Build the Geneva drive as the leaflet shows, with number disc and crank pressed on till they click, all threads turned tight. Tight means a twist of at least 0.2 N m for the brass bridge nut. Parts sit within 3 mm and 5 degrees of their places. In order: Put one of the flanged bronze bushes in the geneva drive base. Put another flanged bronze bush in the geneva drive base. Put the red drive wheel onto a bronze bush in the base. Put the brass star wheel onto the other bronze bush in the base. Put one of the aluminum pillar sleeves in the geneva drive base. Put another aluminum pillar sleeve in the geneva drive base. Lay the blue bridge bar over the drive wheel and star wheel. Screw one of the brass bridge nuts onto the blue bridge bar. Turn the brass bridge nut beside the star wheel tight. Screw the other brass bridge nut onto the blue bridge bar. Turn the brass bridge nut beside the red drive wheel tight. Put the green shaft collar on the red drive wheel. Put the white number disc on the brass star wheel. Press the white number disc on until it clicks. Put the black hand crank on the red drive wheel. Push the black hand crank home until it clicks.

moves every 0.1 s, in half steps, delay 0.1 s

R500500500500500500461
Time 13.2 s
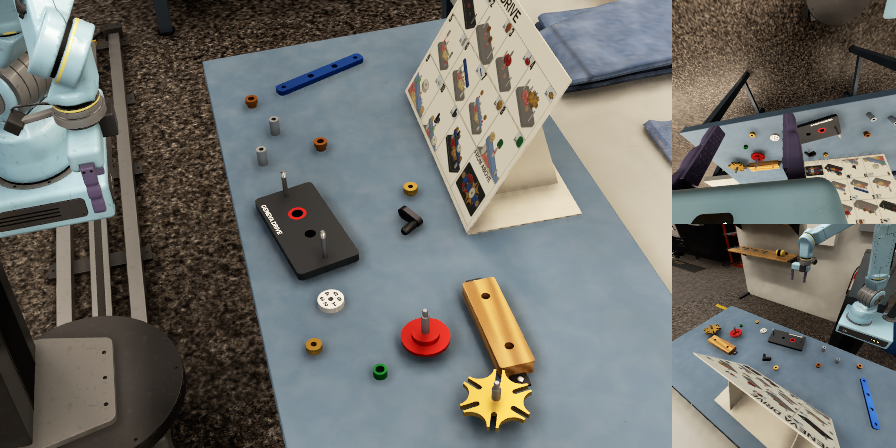C541 R402706519500600499481501598072e372622587

R509504511
R521512528
R541522552
R564534578
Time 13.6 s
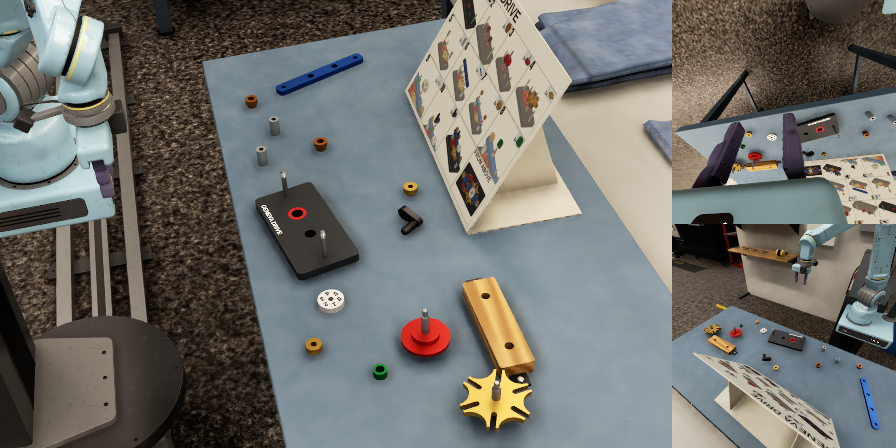C541 R405708523500600499481501598040e372622588

R578540594
R579542596
R577542597
R580544598
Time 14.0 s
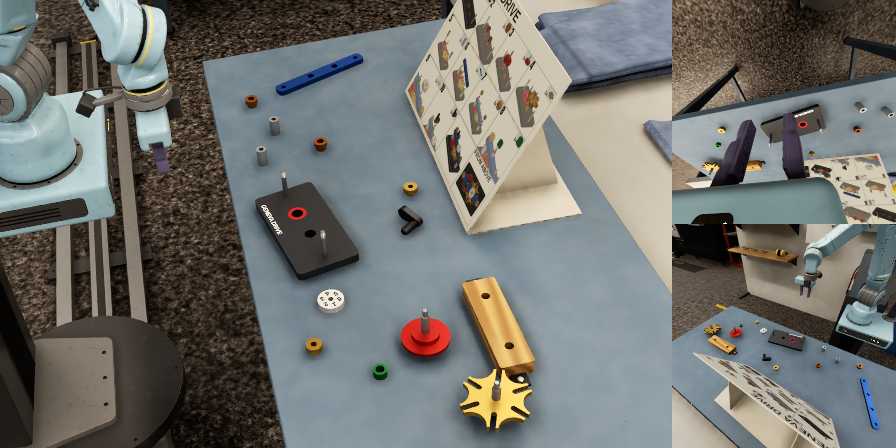C541 R422717543500600499481501598033e376622594

R580544600
R580544598
R580542598
R579542596
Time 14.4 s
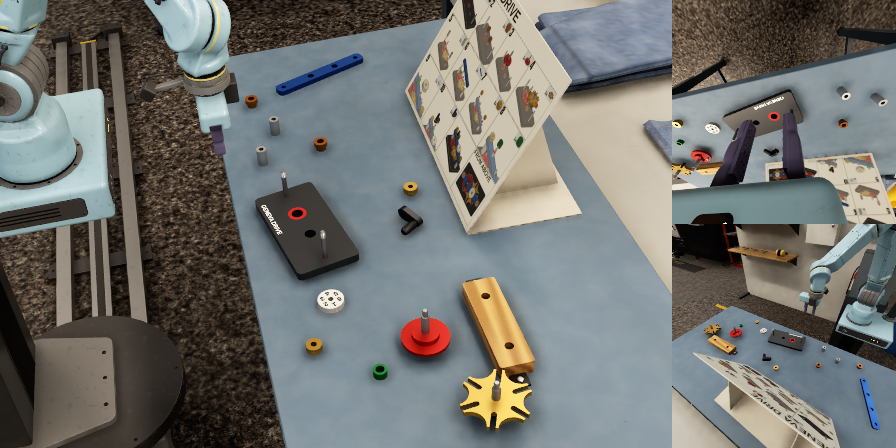C541 R440727565500600499481501598033e385625601

R580542598e561532547
R580542598e563536551
R580542598e560540550
R580544598e560546550
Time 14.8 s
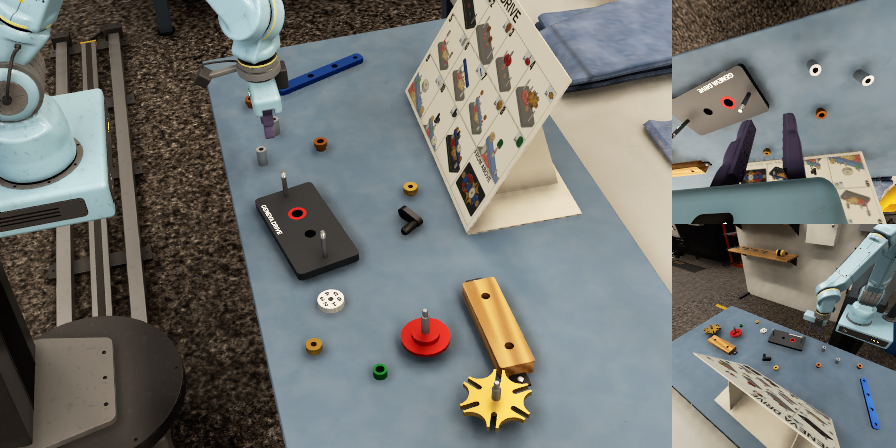C541 R457736586500600500481500598033e398631610

R574548590e559550548
R565554580
R546552554
R523544527
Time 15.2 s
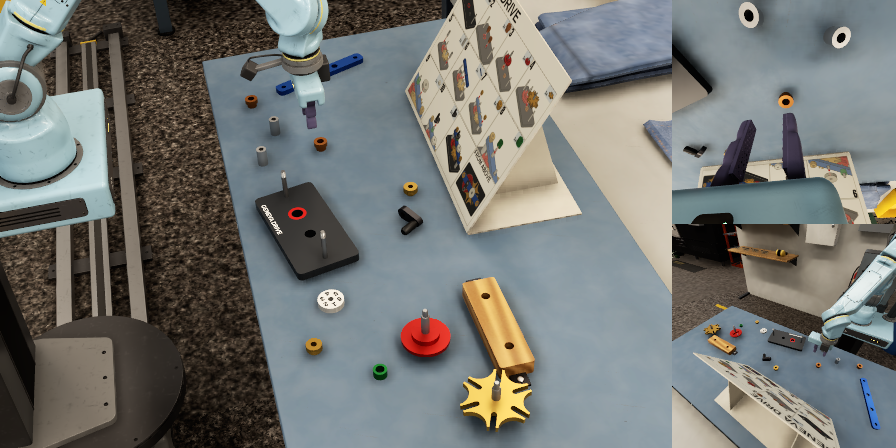C541 R473747605500600500480500598033e411642621

R508526507
hold
R499500498
R499500498501500502500
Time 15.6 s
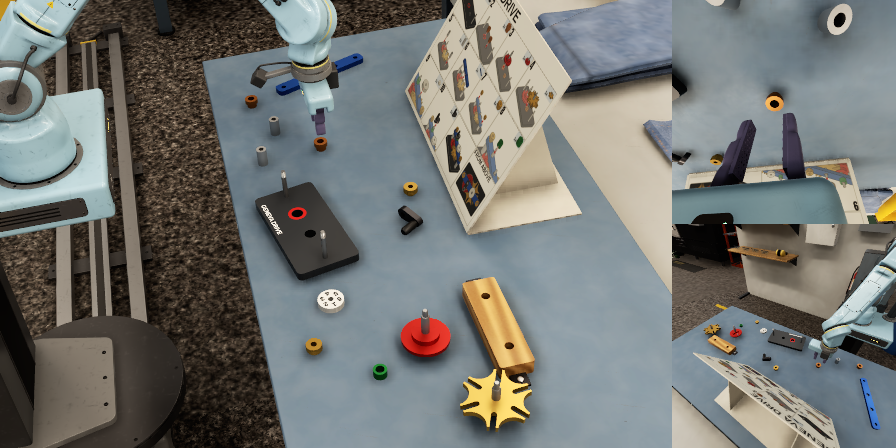C541 R475752607501600500480500598033e416646623

R499500498
R499500498500500500500
hold
R500500500
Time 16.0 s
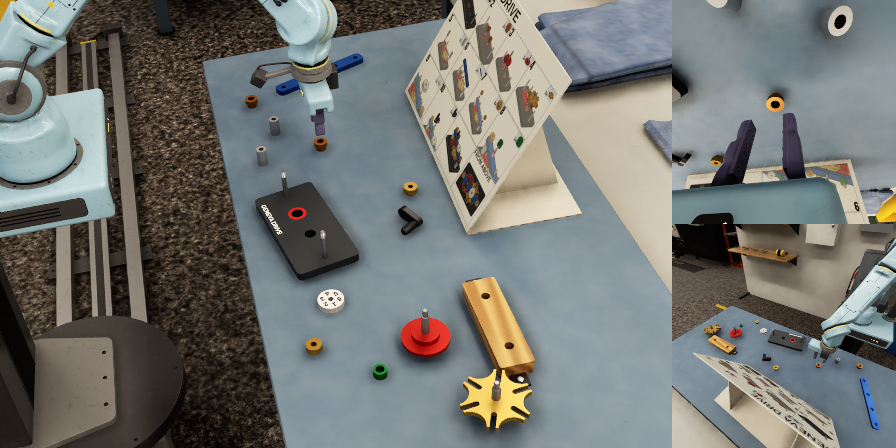C541 R474752607500600500481500598033e416647623

hold
R500506500
R501516502
R503530501
R503544503
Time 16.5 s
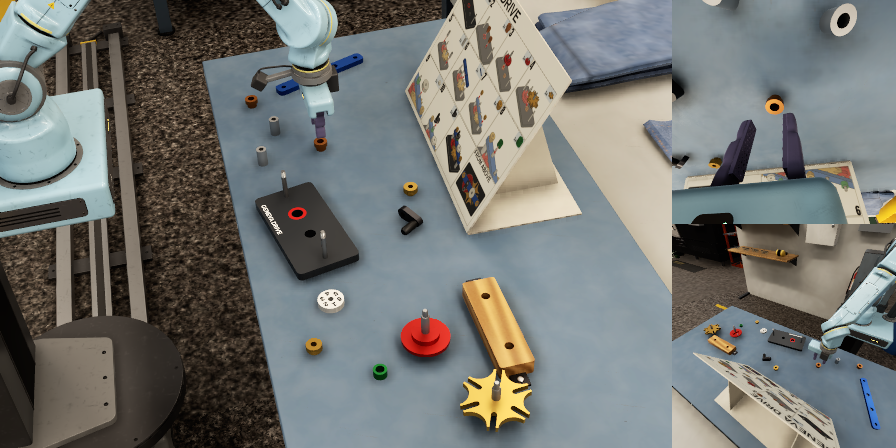C541 R475754607500600500480500598033e417647623

R503540501
R501528497
R501514497
R500506500
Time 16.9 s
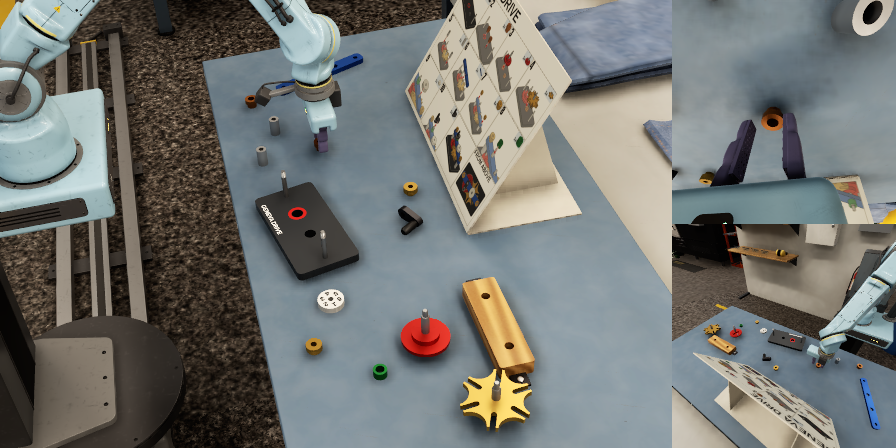C541 R475762607500600500481500598033e421652623

hold
R500500500
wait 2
R500500500500500500467
hold
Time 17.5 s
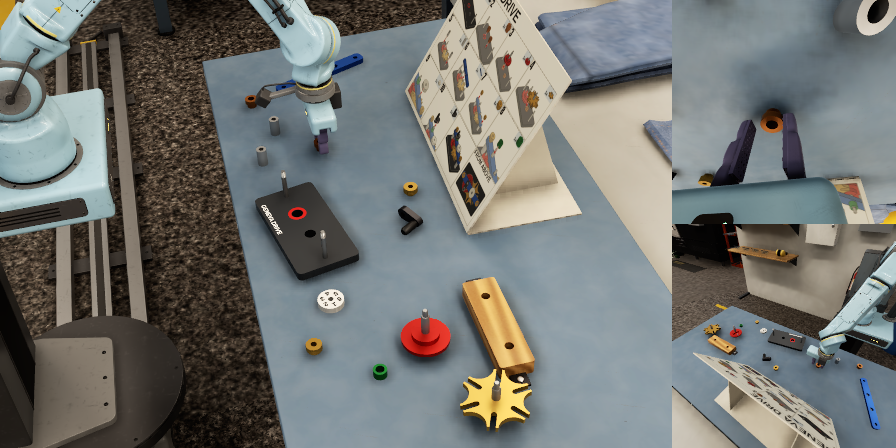C541 R475762607500600500480500598033e421652623

hold
hold
hold
hold
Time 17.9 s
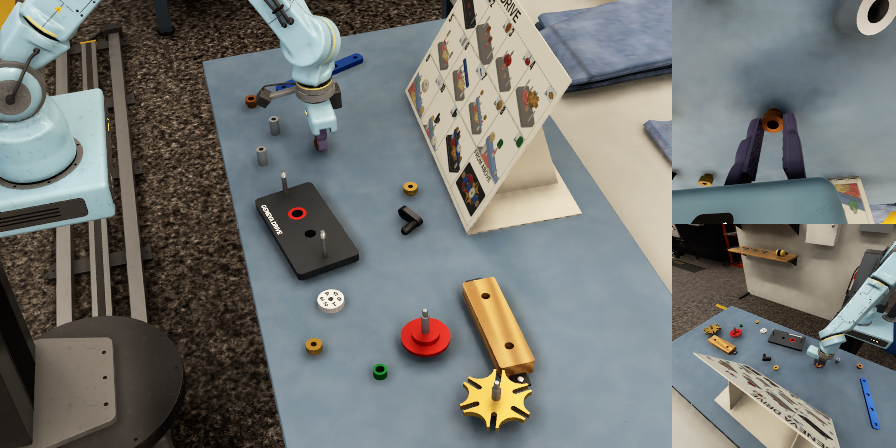C541 R475762607500600500480500598023e421652623

hold
R499492494
R499480487
R497460464501500497500
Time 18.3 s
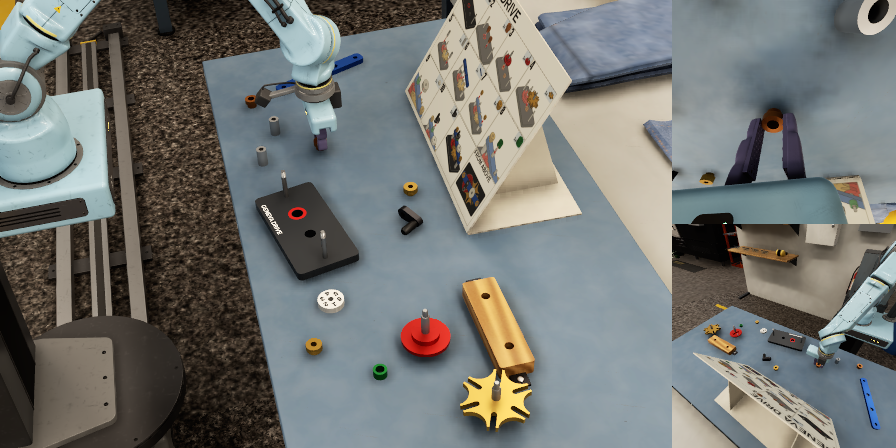C541 R475761606500600500480500598023e421652622

R496442438502500495500
R493446417502500495500
R493464407501500493500
R494482404501500493500
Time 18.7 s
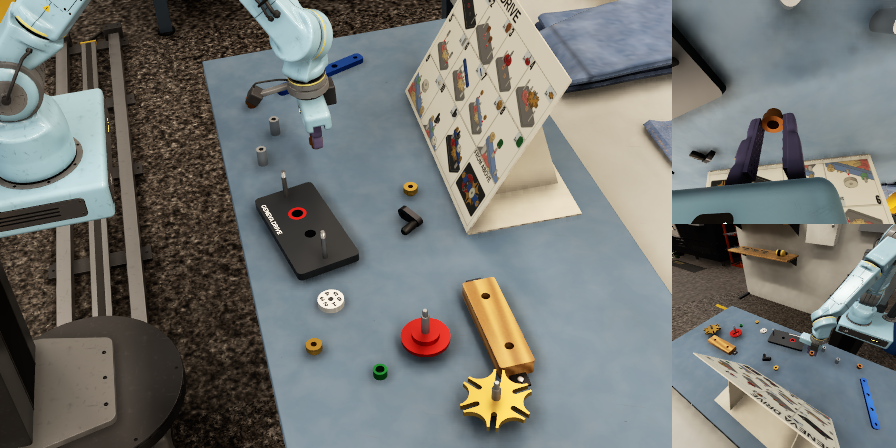C541 R474750592504600501480500598023e416645614

R492490400501500493500e496496443
R492496400501500493500
R492496400501500493500
R495496401501502493500
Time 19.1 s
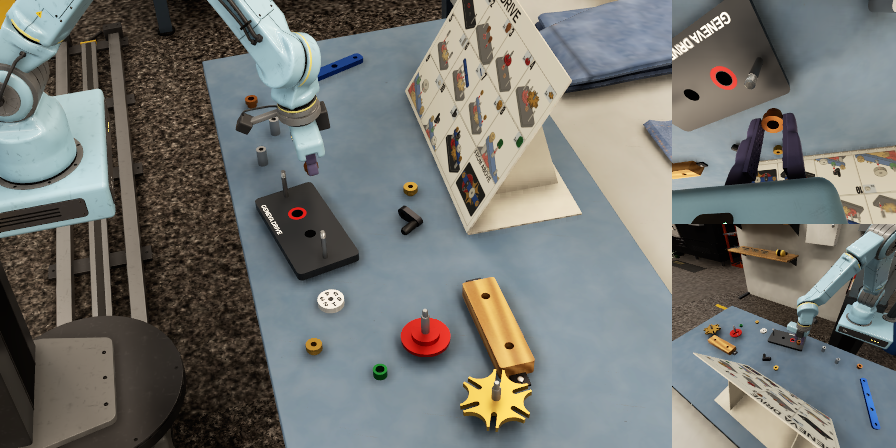C541 R472749570509600502480500598023e415644601

R494496404501502493500
R493506413501500493500
R494516424501500493500
R496526453
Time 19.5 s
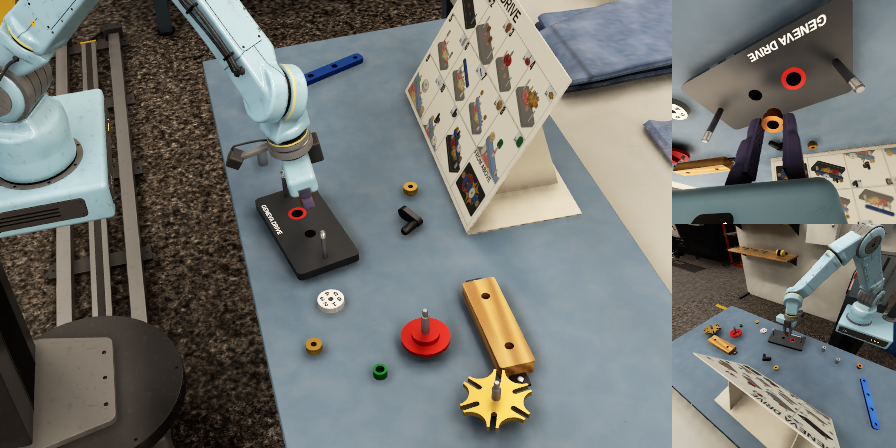C541 R471749549514599503481500598023e414645587

R498528477499500498500
R499518494
hold
hold
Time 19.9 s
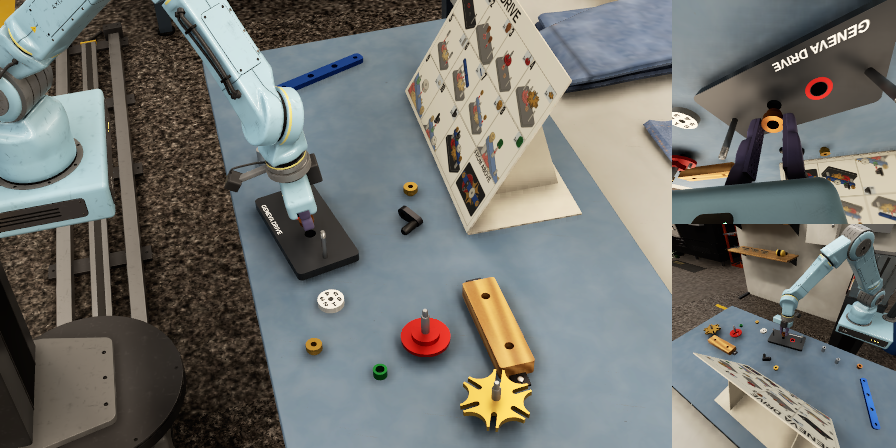C541 R470754545515599503481500598023e415648581

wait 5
R500502500
R502504499
R502508499
R503510501
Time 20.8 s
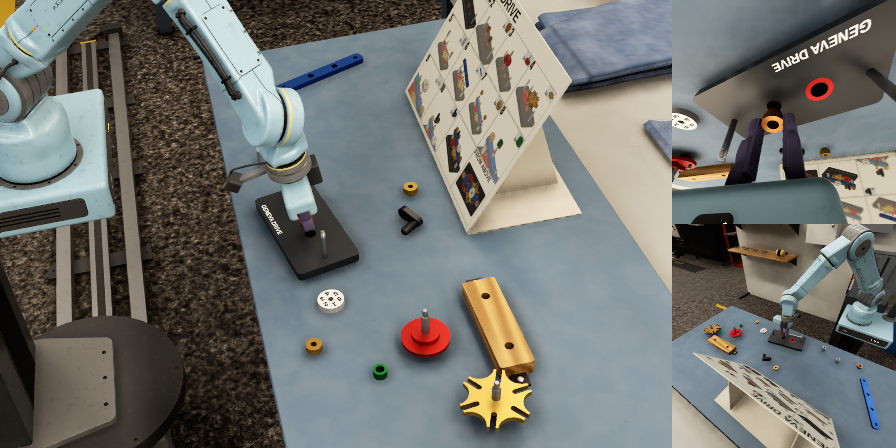C541 R470754545515599503481500598023e415648581

R503510501498500501500
R502510499
R502510499
R500510500
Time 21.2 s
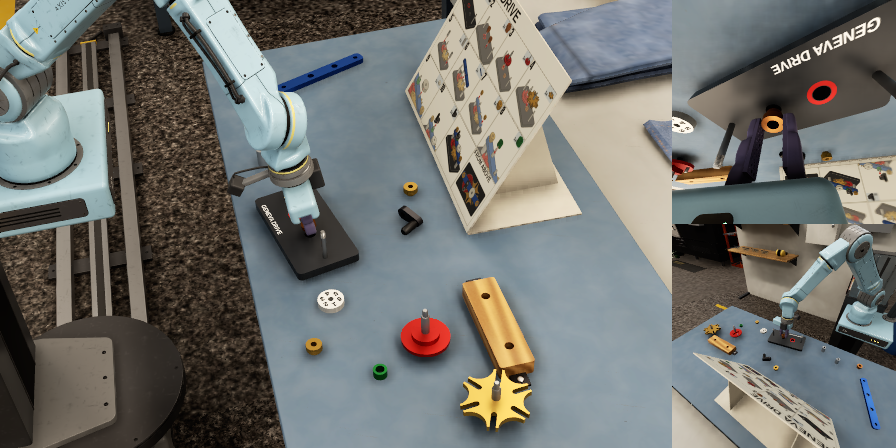C541 R471757545515599502481501598023e417650581

R500506500
R500504500
R499504498499500503500
R497504499498500505500
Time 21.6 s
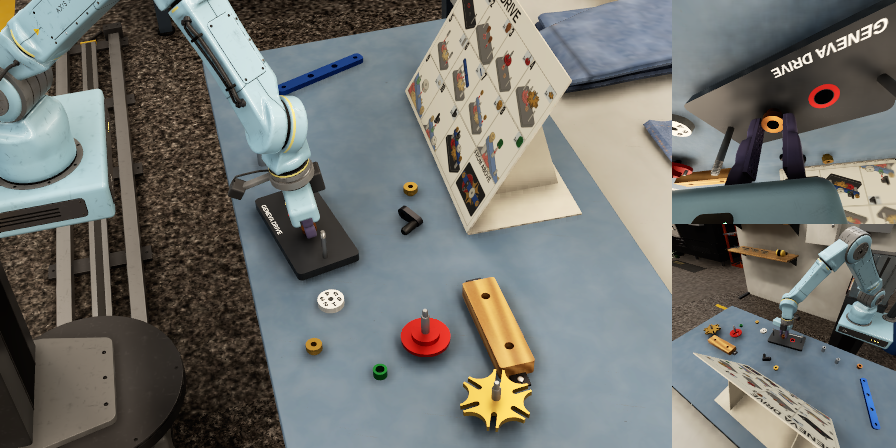C541 R471758545515599502481501598023e417651580

R497504499498500505500
R500504500501500506500
R500502500500500509500
R500504500497500512500
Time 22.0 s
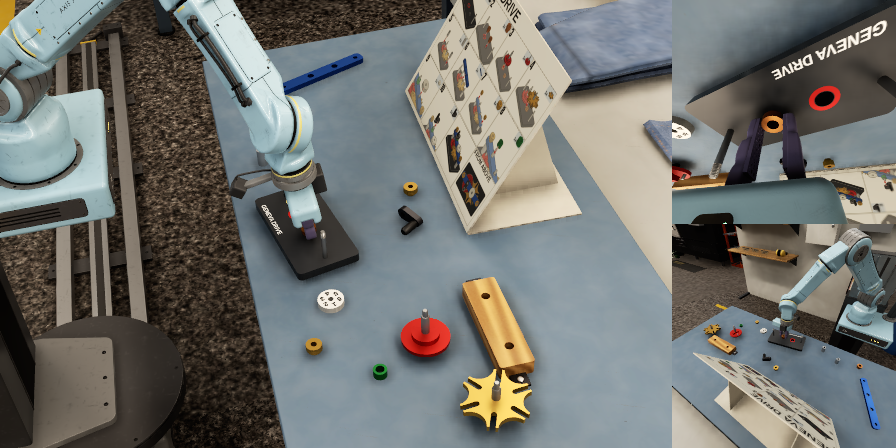C541 R471759545510599501481501598023e419652581

R502502499496500515500
R502502499497500512500
R500504500499500507500
R500506500
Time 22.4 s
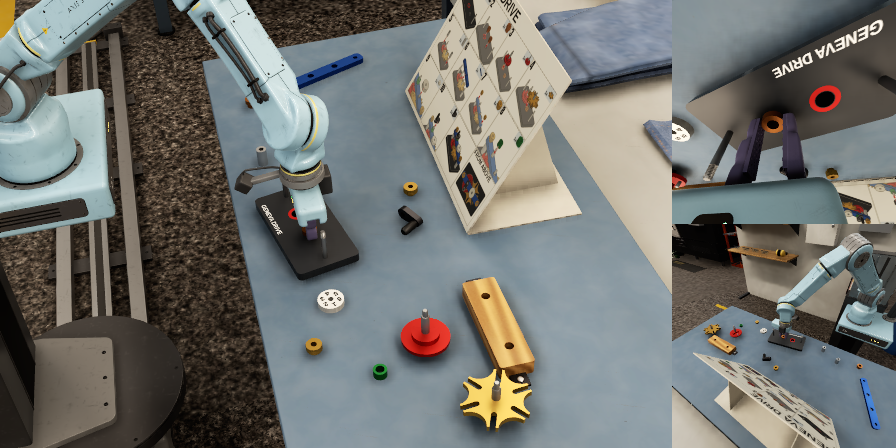C541 R471759545501600499480501598023e423655585

R500506500
R500504500
hold
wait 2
R500502500500500500510
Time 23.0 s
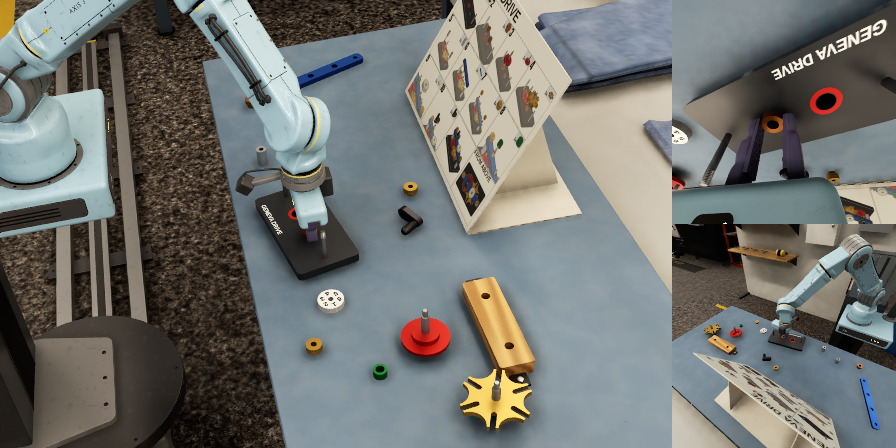C541 R471760545500600499480501598023e423656585

R500502500500500500508
hold
hold
hold
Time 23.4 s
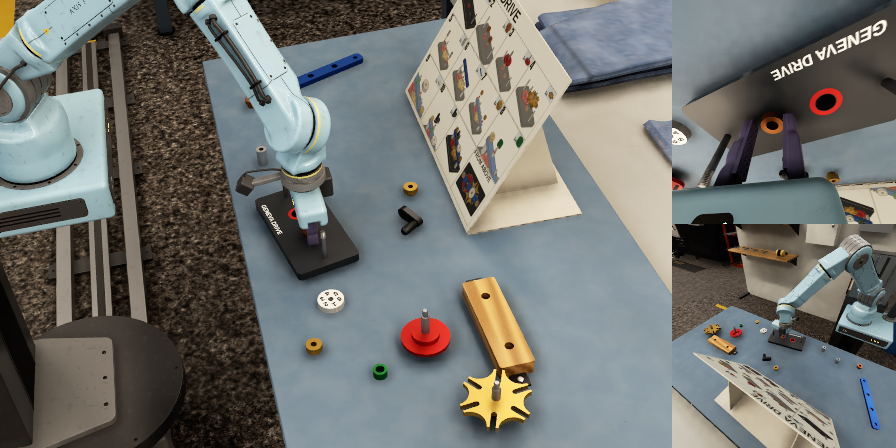C541 R471760545500600499480501598031e423656585

R501496502
R500488504
R499466507
R495444518e480468529
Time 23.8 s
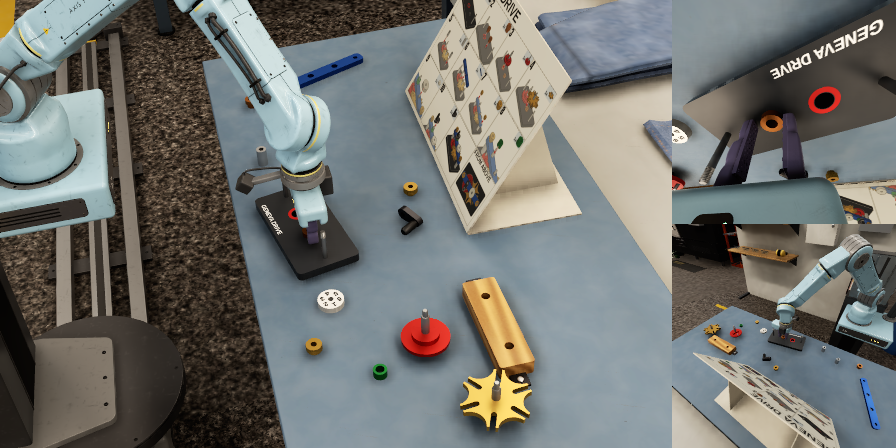C541 R471759545500600499481501598031e423655585

R486424550e464448551
R475422586
R466434610
R462458620501500502500
